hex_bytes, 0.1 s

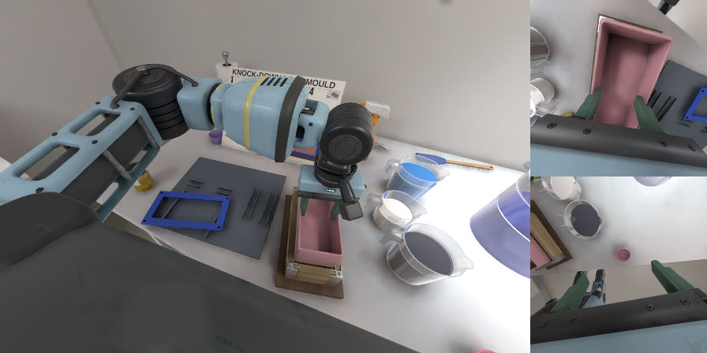R 416 198 29, 0 100 0, 94 0 -34, 110. L 121 368 236, 1 100 0, -99 1 17, 58. Base. Head 20 47. Camera 510, 0 73 69, 100 0 0

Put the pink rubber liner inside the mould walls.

8008008008008008000007F48058758008008006B0800800800800800
